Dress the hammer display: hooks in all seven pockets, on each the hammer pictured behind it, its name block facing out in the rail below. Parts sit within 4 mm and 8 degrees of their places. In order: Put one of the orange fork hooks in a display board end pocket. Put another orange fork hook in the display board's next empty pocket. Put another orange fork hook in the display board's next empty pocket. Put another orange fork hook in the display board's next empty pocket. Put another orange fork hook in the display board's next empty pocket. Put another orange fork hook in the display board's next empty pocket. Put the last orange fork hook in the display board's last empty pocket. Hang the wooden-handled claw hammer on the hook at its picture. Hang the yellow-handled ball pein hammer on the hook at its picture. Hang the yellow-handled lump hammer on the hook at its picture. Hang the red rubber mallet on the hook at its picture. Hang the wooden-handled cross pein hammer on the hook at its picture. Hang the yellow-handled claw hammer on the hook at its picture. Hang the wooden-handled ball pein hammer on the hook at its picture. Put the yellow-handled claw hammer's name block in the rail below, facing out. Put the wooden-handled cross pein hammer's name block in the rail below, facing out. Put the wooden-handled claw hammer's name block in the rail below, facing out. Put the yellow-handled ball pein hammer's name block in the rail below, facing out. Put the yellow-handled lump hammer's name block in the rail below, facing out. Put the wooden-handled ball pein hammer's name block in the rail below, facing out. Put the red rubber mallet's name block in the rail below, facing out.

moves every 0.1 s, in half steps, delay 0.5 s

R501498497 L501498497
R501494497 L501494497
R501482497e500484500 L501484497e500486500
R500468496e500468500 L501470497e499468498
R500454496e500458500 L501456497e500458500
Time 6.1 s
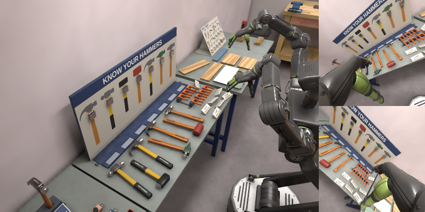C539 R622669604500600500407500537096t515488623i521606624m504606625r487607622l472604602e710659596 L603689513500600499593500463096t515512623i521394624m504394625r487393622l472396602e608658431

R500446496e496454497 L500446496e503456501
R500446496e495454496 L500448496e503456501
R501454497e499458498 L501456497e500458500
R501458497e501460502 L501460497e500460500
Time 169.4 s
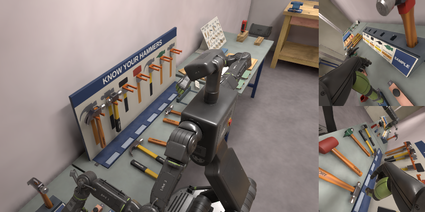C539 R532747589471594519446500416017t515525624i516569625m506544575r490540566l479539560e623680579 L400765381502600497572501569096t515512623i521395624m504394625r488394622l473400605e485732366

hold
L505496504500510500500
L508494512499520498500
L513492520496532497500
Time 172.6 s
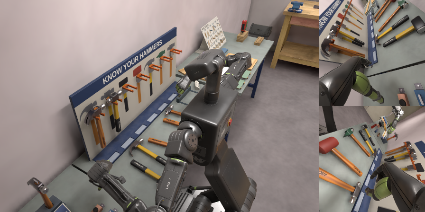C539 R532747589471594519446500416017t515525624i516569625m506544575r490540566l479539560e623680579 L430750426471595509470500405096t515512623i521394624m504394625r488393621l473398603e490712352

Le497490499
hold
hold
hold
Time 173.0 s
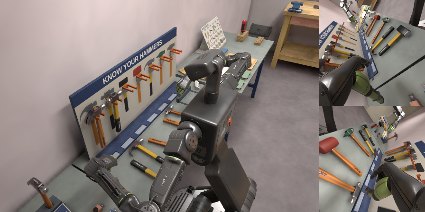C539 R532747589471594519446500416017t515525624i516569625m506544575r490540566l479539560e623680579 L433748431472594518447500415096t515512623i521394624m504394625r488393621l473398603e484708353

B498496500
B495489500
B492480500
B489472500
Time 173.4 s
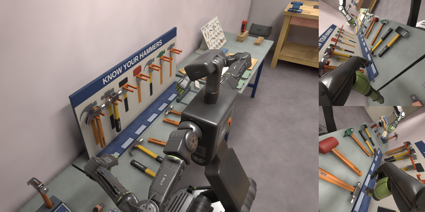C539 R532747589471594519446500416017t515525624i516569625m506544575r490540566l479539560e623680579 L433748431472594518446500416096t515512623i521394624m504394625r488393621l473398603e484706353

L507494505 B486464500
B483457500
B480452500
B478447500
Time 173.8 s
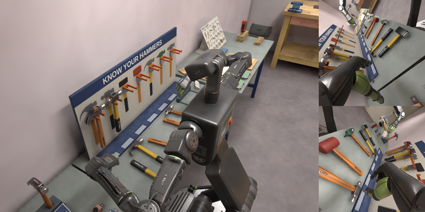C539 R535747591471594519446501416017t515525624i516569625m506544575r490540566l479539560e627680582 L436749433472594519446501416096t515512623i521394624m504394625r488393621l473398603e488706356

B476443500
B475439500
L504496503500502500500 B474437499
B474436499
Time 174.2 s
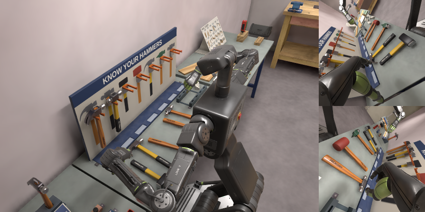C539 R551748603471594519446500416017t515525624i516569625m506544575r490540566l479539560e643680593 L452748445472594518446500416096t515512623i521394624m504394625r488393621l473398603e503706367

B474435500
B474436500
B474437500
B476441500
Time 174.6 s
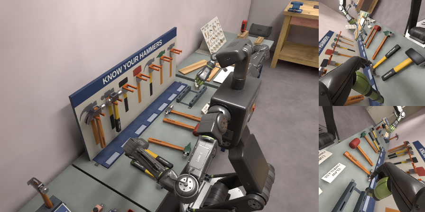C539 R575747619471594519446500416017t515525624i516569625m506544575r490540566l479539560e666680609 L476748461472594519446501416096t515512623i521394624m504394625r488393621l473398603e526706383

B477445500
B479450500
B482455500
B485461500
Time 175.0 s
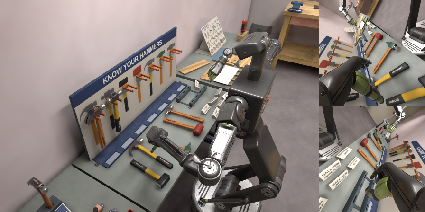C539 R599748637471594519446500416017t515525624i516569625m506544575r490540566l479539560e690680627 L500748479472594519445500416096t515512623i521394624m504394625r488393621l473398603e550706401

B487468500
B490477500
B493485500
B497493500
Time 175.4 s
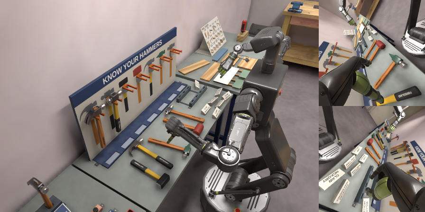C539 R619748651471594519446500416017t515525624i516569625m506544575r490540566l479539560e710680641 L520748493472594519445500416096t515512623i521394624m504394625r488393621l473398603e570706415

hold
hold
hold
hold
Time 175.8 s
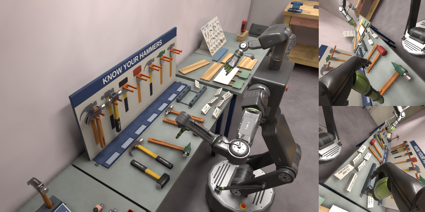C539 R629748658471594519446500416017t515525624i516569625m506544575r490540566l479539560e720680647 L530748500472594519445500416096t515512623i521394624m504394625r488393621l473398603e580706422

hold
L503498501
hold
hold
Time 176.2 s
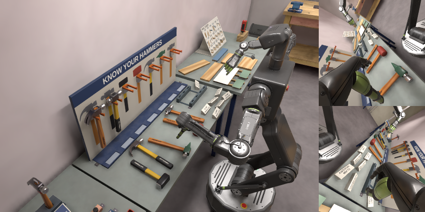C539 R628747658471594519446500416017t515525624i516569625m506544575r490540566l479539560e720680648 L529748500473594519445501416096t515512623i521394624m504394625r488393621l473398603e580706422

L496502493499490498500
L491504487499478498500
L487508480499466498500
L484510474498456496500
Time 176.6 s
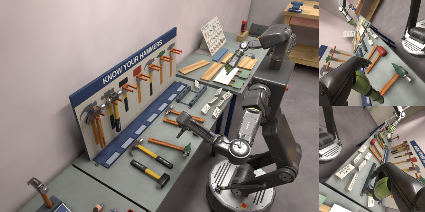C539 R629747658471594519446500416017t515525624i516569625m506544575r490540566l479539560e720680648 L530748500472594519445501416096t515512623i521394624m504394625r488393621l473398603e580706422

L479510468499448494500
L475510465499444494500
L474512464499442494500e530514493
L474512464500440496500e527510495
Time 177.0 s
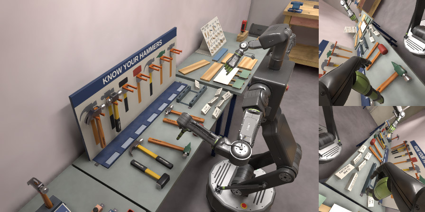C539 R629747658471594519446500416017t515525624i516569625m506544575r490540566l479539560e720680648 L528749498471595514458501409096t515512623i521394624m504394625r488393621l473398603e584710421

L474512464502440495500e525510496
L474510464502440495500
L473510462502440495500
L473512462502440495500
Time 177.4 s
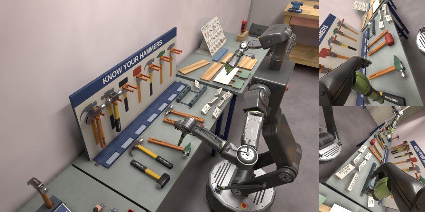C539 R629747658471594519446500416017t515525624i516569625m506544575r490540566l479539560e720680648 L523752490473596501498501400096t515512623i521394624m504394625r488393621l473398603e590714420

L473512462503440494500
L472512463504440495500
L473512462504440495500
L473512462505440497500
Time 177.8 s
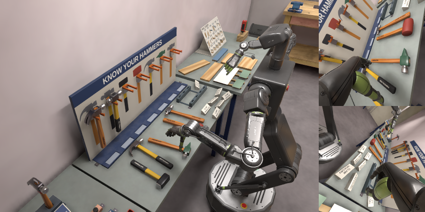C539 R629747658471594519446500416017t515525624i516569625m506544575r490540566l479539560e720680648 L517755482479597491543501410096t515512623i521394624m504394625r488393621l473398603e595717419

L474514464505442497500
L474514464505440497500
L473514462506440499500
L473516462506440499500
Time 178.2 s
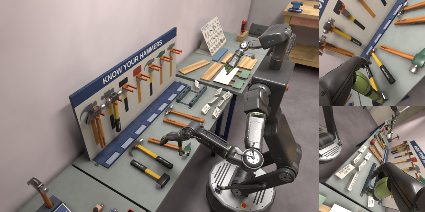C539 R629747658471594519446500416017t515525624i516569625m506544575r490540566l479539560e720680648 L512758473488598486578500437096t515512623i521394624m504394625r488393621l473398603e596719420

L476518463506440499500e480510513
L476518463505440502500
L476520463505442502500
L478522466505442502500
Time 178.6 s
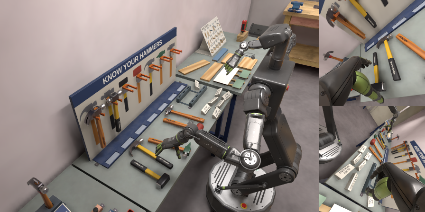C539 R629747658471594519446500416017t515525624i516569625m506544575r490540566l479539560e720680648 L506761465496599487597501478096t515512623i521394624m504394625r488393621l473398603e594723423

L480526470505442502500
L483530473505444504500
L488532481505452504500
L493532490504462503500
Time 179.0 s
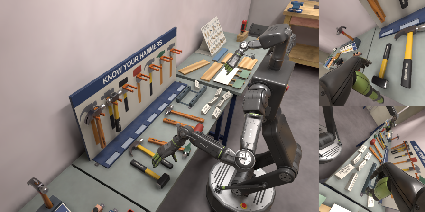C539 R629747658471594519446500416017t515525624i516569625m506544575r490540566l479539560e720680648 L501765457501600491597501522096t515512623i521394624m504394625r488393621l473398603e589726427

L497538495501476502500
L501542497500486500500
L499532498
L500520500
